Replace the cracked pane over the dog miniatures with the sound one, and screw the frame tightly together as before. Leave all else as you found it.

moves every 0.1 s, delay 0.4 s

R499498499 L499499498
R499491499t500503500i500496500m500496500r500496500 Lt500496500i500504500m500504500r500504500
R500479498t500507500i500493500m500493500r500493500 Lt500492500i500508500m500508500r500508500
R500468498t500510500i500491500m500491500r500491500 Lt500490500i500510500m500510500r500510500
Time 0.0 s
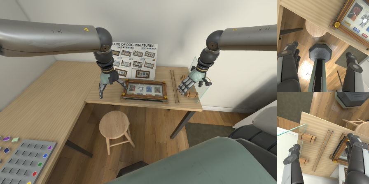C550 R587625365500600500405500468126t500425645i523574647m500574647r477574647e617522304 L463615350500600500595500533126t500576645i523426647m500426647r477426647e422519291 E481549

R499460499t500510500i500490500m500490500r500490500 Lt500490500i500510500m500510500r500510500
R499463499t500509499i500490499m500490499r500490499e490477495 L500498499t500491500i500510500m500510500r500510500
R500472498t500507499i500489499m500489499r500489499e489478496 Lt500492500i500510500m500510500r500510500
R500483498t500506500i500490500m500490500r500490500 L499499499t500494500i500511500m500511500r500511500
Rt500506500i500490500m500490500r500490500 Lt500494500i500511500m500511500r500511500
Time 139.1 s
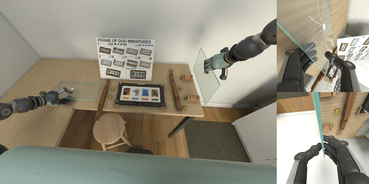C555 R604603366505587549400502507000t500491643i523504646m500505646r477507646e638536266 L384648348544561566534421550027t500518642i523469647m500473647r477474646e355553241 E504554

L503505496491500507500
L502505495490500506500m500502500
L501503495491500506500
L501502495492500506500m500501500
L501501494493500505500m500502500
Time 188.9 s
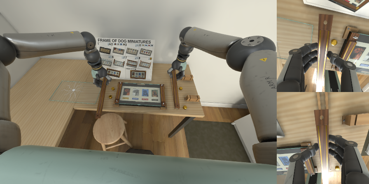C555 R567640385500600500599500488021t500481643i523521646m500521646r477520646e581547314 L440641365499600500600501508022t500519644i523480646m500480646r477480646e397542312 E504554

R487499494500525500500e493498502 L516499481500475500500e502501501
R486498494500525500500t500528486r500479492e492498502 L516499481499476499500e502501501
R486498494499525500500e492500502 L514499481499476500500e504495503
R486498495499525500500e491502502 L515499481500475500500e506496504
R486499495500525500500e490501501 L516498482500475500500
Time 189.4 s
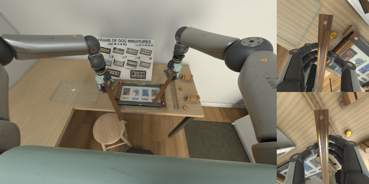C555 R558640383500600500580500440021t500481643i523521646m500521646r477520646e580548315 L449641354499600500583500556022t500519644i523480646m500480646r477480646e396542312 E504554

R486499495500525500500e490502501 L516499482499475500500t500469484m500521492
R486499495500525500500e490502502 L517499482499476500500e509501505
R485499495499525500500e489501502 L520499483500478500500e512493507
R482498496500523501500e486502503 L526498483500480500500e517495508
R469499496500519501500e476501504 L535499483499483500500e525502512
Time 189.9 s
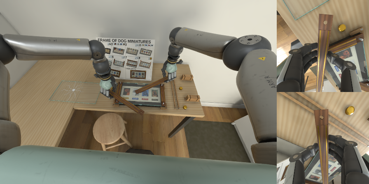C555 R551640381500600500547500412021t500481643i523521646m500520646r477520646e578547315 L456640346500600500552500585022t500519644i523480646m500480646r477480646e398541312 E504554

R457499496500515500500e464502505 L544499484500487499500e532505514
R452499498500512500500e458505504 L545499486500490499500e537501514
R457500498500510500500 L540500488500492500500e538493512
R473505498500507500500 L526505492500494500500e530498508
R487510498 L514510495e515504504
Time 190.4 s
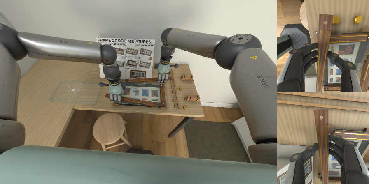C555 R538640380500600500507500400021t500481643i523521646m500520646r477520646e573547316 L471641337500600499518501598022t500519644i523480646m500480646r477480646e406540317 E504554

R496509498500501501500 L505508497500499499500e505507502
hold
hold
hold
hold
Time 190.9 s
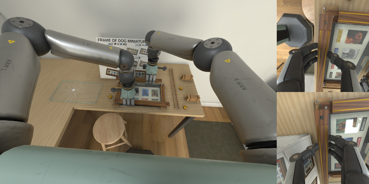C555 R522643380500600500494500400021t500481643i523521646m500520646r477520646e556550317 L486644333500600499507501600022t500519644i523480646m500480646r477480646e422539322 E504554

hold
R504501495 L496502504
R508504491501499501500 L491505509
R509506489501498502500 L490507510
R508506490500498502500 L491506509
R505504494 L495503505
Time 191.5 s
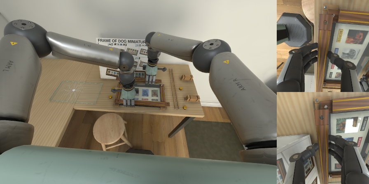C555 R522644380500600500494500400021t500481643i523521646m500520646r477520646e556551317 L487645333500600500506500600022t500519644i523480646m500480646r477480646e422541322 E504554

R502502497 L498502501500500499500
R500503498 L500504499
R500504498 L500505499
R500504499500500499500 L501504499501500501500
R500506499 L501503499501500502500
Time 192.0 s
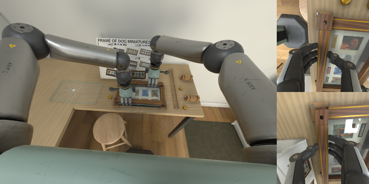C555 R526647376498600500496500400021t500481643i523521646m500520646r477520646e566552317 L482648338500600499506501600022t500519644i523480646m500480646r477480646e419543322 E504554

R500506499500500499500
L500501500
hold
hold
hold
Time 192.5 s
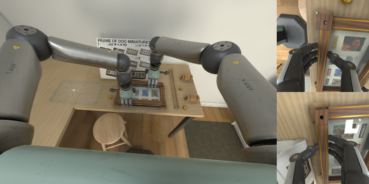C555 R526648377499600500496500400021t500481643i523521646m500520645r477520646e564553318 L482650338499600500506500600022t500519644i523480646m500480646r477480646e420544323 E504554

hold
hold
L500499500500500501500
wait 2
R500504500 L500498499500500500500
R501503501500500501500 L500497498500501499500
R501503503500501501500t500528487r500479491 L499498498500502500500
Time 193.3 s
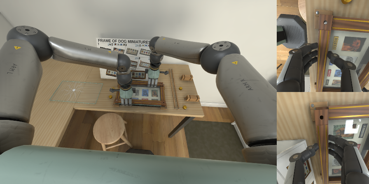C555 R526648377499600500496500400021t500481643i523521646m500520645r477520646e564553318 L482651338499600500506500600022t500519644i523480646m500480646r477480646e420545323 E504554

R502504503
R502504499 L499499500
R502503496 L498499501500499500500
R502503494500499500500 L498499502500498500500
R501503493500498500500 L499500503500497500500
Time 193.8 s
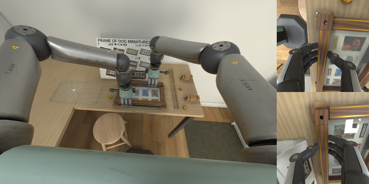C555 R526648377498600500496500400021t500481643i523521646m500520645r477520646e564553318 L482650338500600500508500600022t500519644i523480646m500480646r477480646e419544323 E504554

R500503492t500530485i500482494r500481492 L500499503500497501500
R499503492500499500500 L500499502500498501500
R498503495 L501499501
R498503500499501500500 L502499499500501500500t500470484i500521491r500522491
R499504503 L502499498500502500500
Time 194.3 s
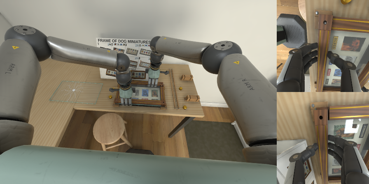C555 R526648376498600500497500400021t500480644i523519645m500519645r477518645e565552317 L482650338500600500506500600022t500519644i523480646m500480646r477480646e419544322 E504554

R499504504500501500500 L500499497500502500500
R501503504 L499499497
R502503503500501500500 L499500498500502499500
R502504500 L499500499500501499500
R502503496500499500500 L499500500500499500500
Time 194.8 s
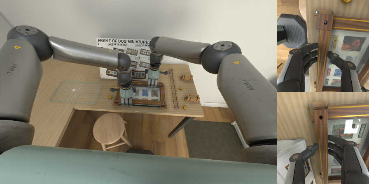C555 R525648376499600500497500400021t500480644i523520646m500519645r477519645e564553318 L483650338500600499506501600022t500519644i523481646m500480646r477480646e420544323 E504554

R501503494 L500499501500498500500
R501503492500499500500 L500499502500498500500
R501503492500499500500 L500499502
R501503493 L500499501501499500500
R501505497 L500500500501500501500
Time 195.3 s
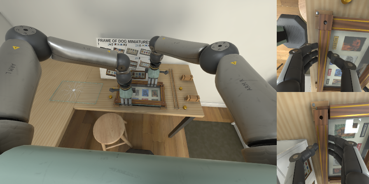C555 R526648377499600500496500400021t500480644i523520646m500519645r477518645e564553317 L482650338500600499507501600022t500520644i523481646m500481646r477481646e420544322 E504554

R500506501499501499500 L500501499
L500501499500501501500
R501505501500500500500
L500500500500500500500
hold
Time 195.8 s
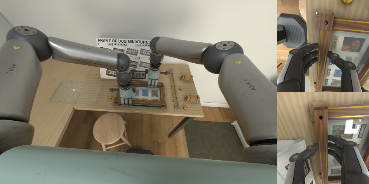C555 R526648376499600500497500400021t500480644i523520646m500519645r477519645e566553317 L482650339499600500505500600022t500520644i523481646m500481646r477481646e420545323 E504554

hold
R501500500500500501500
R502496500
R504495499500500501500
R506495498
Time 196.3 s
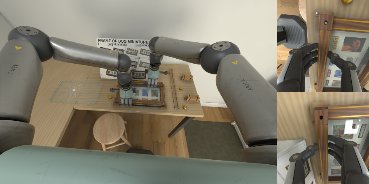C555 R526648377500600500497500400021t500480643i523520646m500519645r477519645e564553318 L482651339499600500506500600022t500520644i523481646m500481646r477481646e420545323 E504554

hold
R502498497
hold
R500499499
hold
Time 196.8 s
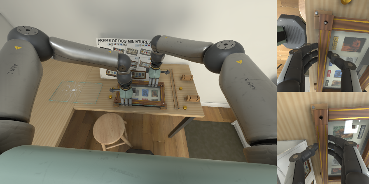C555 R527647376498600500497500400021t500480644i523520646m500519645r477519645e567552317 L482651338499600499506501600022t500520644i523481646m500481646r477481646e420545322 E504554

hold
R501498497
R501498496
R500499497500501500500
R500501498
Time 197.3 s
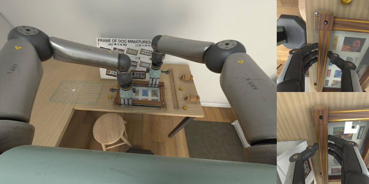C555 R527647376498600500497500400021t500480644i523520646m500519645r477519645e567552317 L482651338499600500506501600022t500520644i523481646m500481646r477481646e420545322 E504554

R500504499500500500500
R501505499
R500504498500500499500
R500503498
R500502498500500499500
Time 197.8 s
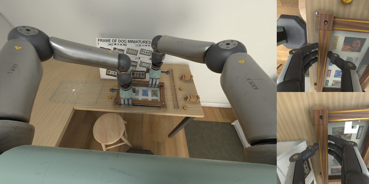C555 R527647375499600500496500400021t500480644i523520646m500519645r477519645e567552317 L482651338499600500506501600022t500520644i523481646m500481646r477481646e420545322 E504554

hold
hold
hold
R502498499 L499498498500500499500
R502497500501500501500 L499497498
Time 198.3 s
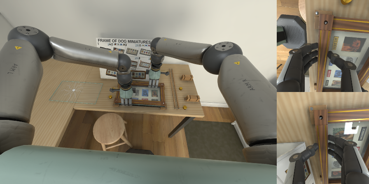C555 R527650375500600499496499400021t500480644i523520646m500519645r477519645e565553317 L482651338499600500506501600022t500520644i523481646m500481646r477481646e420545322 E504554

L499498498
R502499499500500499500 L499500499500500501500
R501500499 L499501499
R501500499500500499500 L500501499500500501500
R500500498500500499500 L501500498
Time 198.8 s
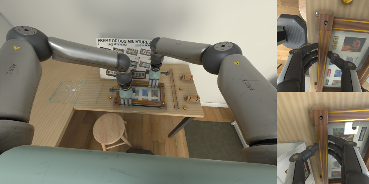C555 R528649376500600500496500400021t500480644i523520646m500519645r477519645e566553317 L482650338500600499506501600022t500520644i523481646m500481646r477481646e420545322 E504554

R498500498 L502500498
R498502499500500501500 L502501499
R499503499500500502500 L501503499500500498500
R501503498501501502500 L500504499
R501503498501500502500 L500503499500500498500
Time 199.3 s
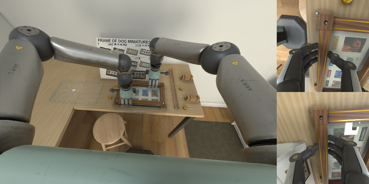C555 R527650376502600500497500400021t500480644i523520646m500519645r477519645e564553317 L482651338498600499506501600022t500520644i523481646m500481646r477481646e421545322 E504554

R502502498500500502500 L499501499
hold
L499501499
Lt500469485i500520492m500520491
hold
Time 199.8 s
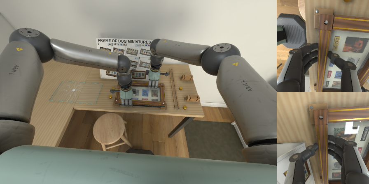C555 R527651376500600500496500400021t500480644i523520646m500519645r477519645e566554317 L482652338501600499506501600022t500520644i523481646m500481646r477481646e420546322 E504554

hold
Rt500516494i500491497m500491497r500490497 Lt500483494i500510496m500511496r500511496
Rt500501500i500499500m500499500r500499500 Lt500500499i500501500m500500501r500500501
Rt500499500i500501500m500501500r500501500 Lt500501500i500499500m500499500r500499500
hold
Ri500502501m500501500r500501500 Lt500500499i500499500m500499500r500499500
R501500499i500501501 L500500499t500501500i500499500m500499500r500499500
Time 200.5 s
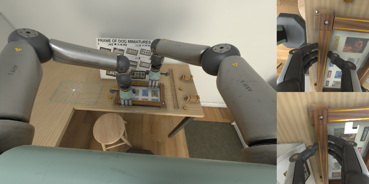C555 R527651376499600500496500400022t500479644i523519645m500519645r477519646e565554317 L482652338501600500506500600022t500521644i523481646m500481646r477481646e419546322 E504554

R501495499t500501499 L500491499
R502488499i500501501 L500481499e498486498
R502479498 L498476501500497500500
R503475498500499500500 L495476503500492500500t500501501i500499500m500499500r500499500
R507480498500494500500t500499500i500501500r500501500 L494483505500482500500
R511489497500487500500t500498501m500501500 L492493507499472500500t500501501i500499500m500499500r500499500
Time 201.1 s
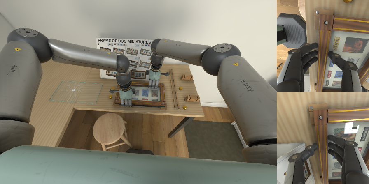C555 R528650376499600500496500400026t500477644i523522646m500521646r477521646e567553317 L482650338501600499506501600027t500523644i523478646m500478646r477478647e419543321 E504554

R518495497500481499500m500502501r500502501 L489498511499463500500t500501500i500499500m500499500r500499500
R524498497500476499500t500498501i500501500 L485499514499455500500
R528499496500471500500 L483500515499450500500t500501500e488507497
R532499495501467500500 L481500516499447500500e492499497
R535499494501464500500 L481499517500446500500e490497496
